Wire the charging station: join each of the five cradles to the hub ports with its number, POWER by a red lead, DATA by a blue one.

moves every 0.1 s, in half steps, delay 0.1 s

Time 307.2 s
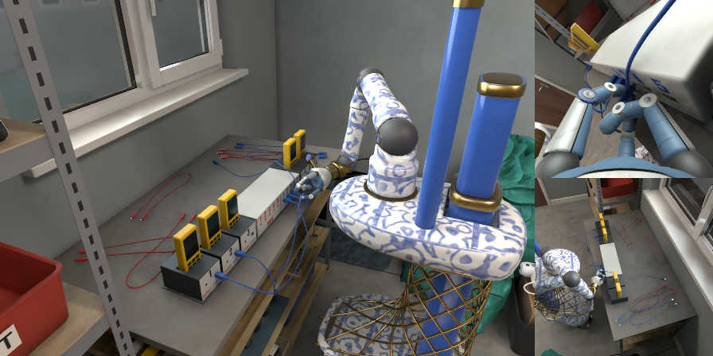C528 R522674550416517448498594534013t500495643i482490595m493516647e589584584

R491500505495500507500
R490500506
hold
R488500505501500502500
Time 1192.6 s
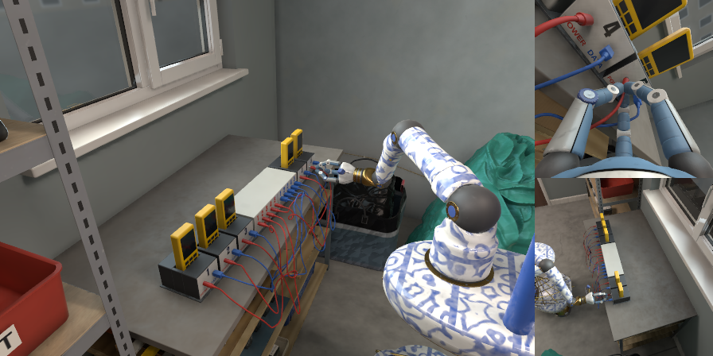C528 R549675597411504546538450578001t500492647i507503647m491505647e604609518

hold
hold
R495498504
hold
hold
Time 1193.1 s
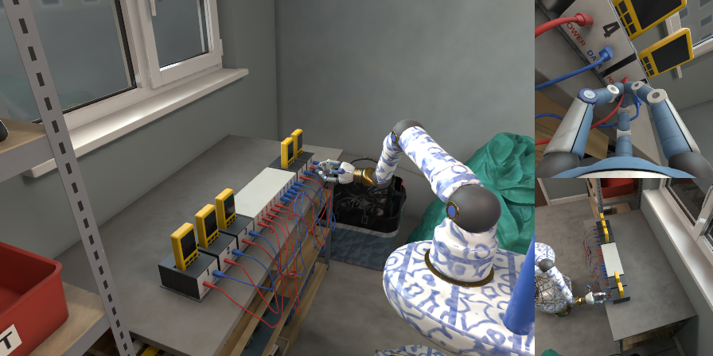C528 R550675597411504546538450578001t500492647i507503647m491505647e604609518

hold
hold
R493498501
R491498502
R490498503
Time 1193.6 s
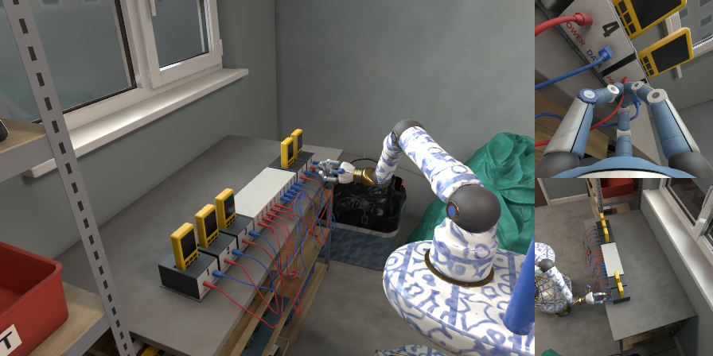C528 R549675597411504546538450578001t500492647i507503647m491505647e604609518

R488500505
hold
R490498503
hold
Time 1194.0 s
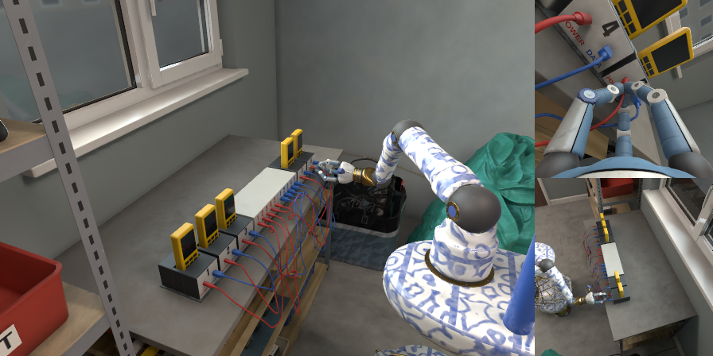C528 R549675597411504546538450578001t500492647i507503647m491505647e604610518

hold
R487498503
hold
R484498503
R483498504
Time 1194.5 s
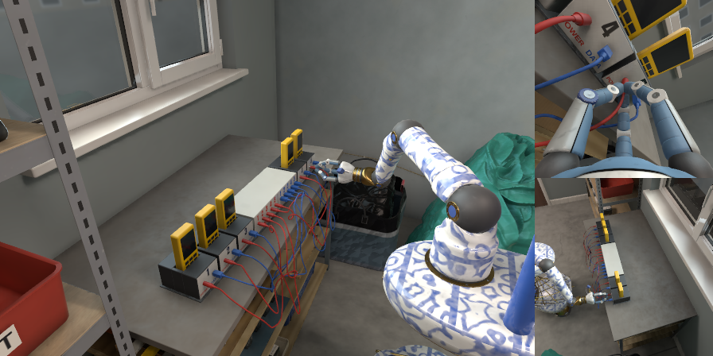C528 R549675597411504546538450578001t500492647i507503647m491505647e604610518

hold
hold
hold
R483498504
hold
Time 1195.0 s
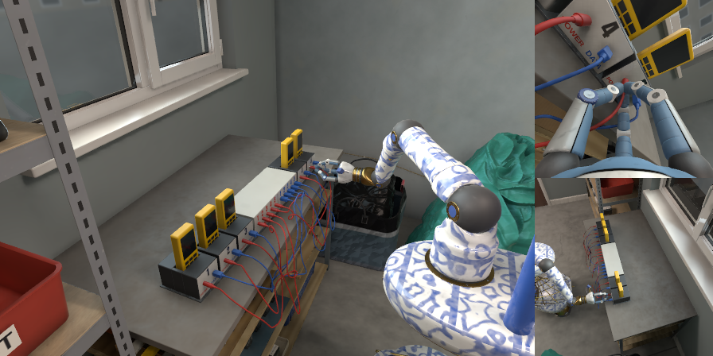C528 R549675597411504546538450578001t500492647i507503647m491505647e604610518

R481498506
R480498507
hold
hold
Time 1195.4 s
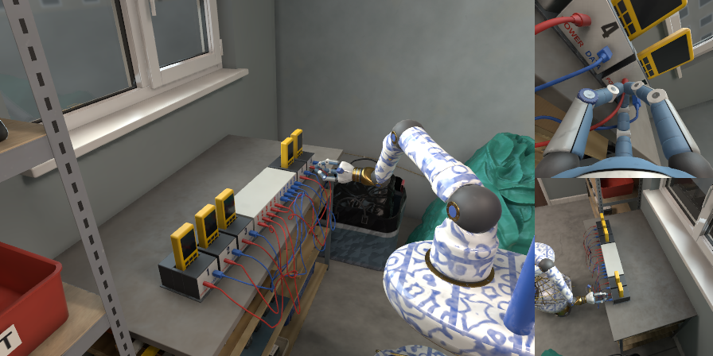C528 R549675597411504546538450578001t500492647i507503647m491504647e604610518

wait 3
R478498505
R477498507
R478500505
hold
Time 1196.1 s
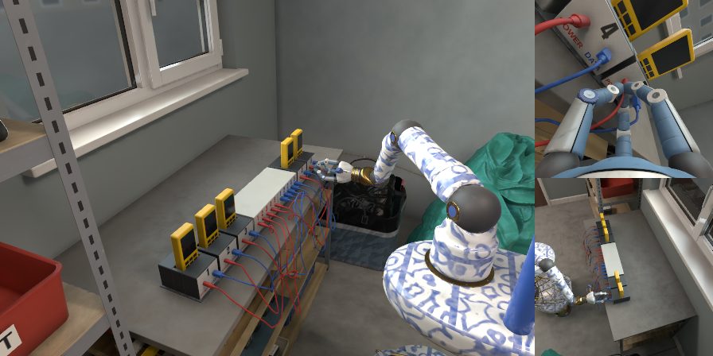C528 R548675597411504546538450578001t500492647i507503647m491504647e603610518

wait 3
R485500505
R489500502
R490500501
R494500500
R496500498
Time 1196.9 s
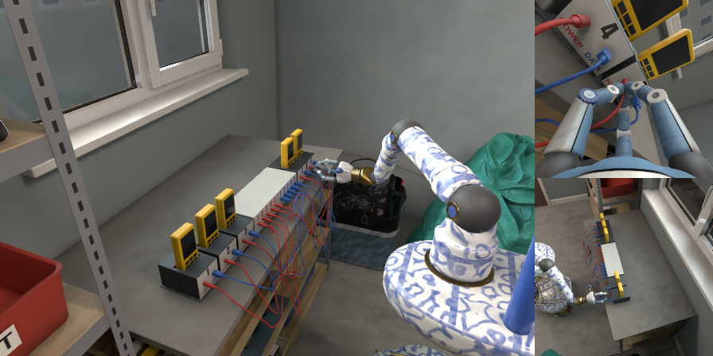C528 R548675597411504546538450578001t500493647i507503647m491505647e604609518

R500500497
R502500496
R502500496
hold
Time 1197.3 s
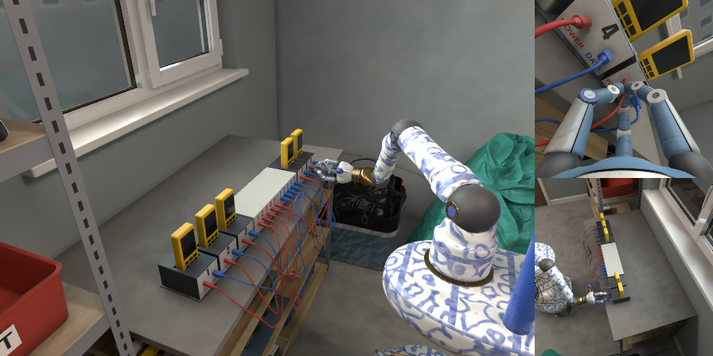C528 R548675597411504546538450578001t500493646i507503647m491505647e604609518

hold
R503500497
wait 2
R503500497t500511493i483491488m518490488
R502500499t500501497i494497494m507496494
Rt500489499i507505498m494503498
Rt500486500i512508499m490506499
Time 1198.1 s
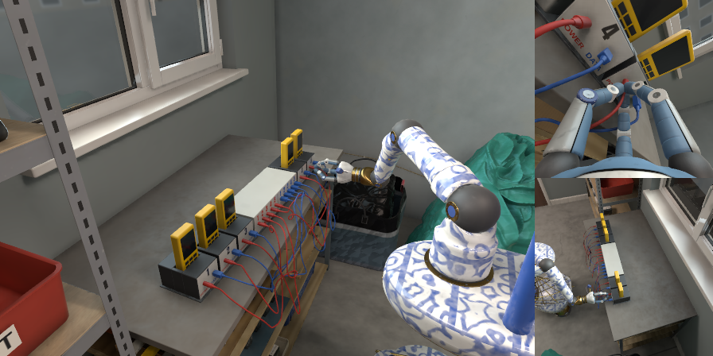C528 R548675597411504546538450578005t500490645i508504646m490506646e604609518

Rt500486501i513508500m489506500
Rt500493501i508505501m493504501
hold
hold
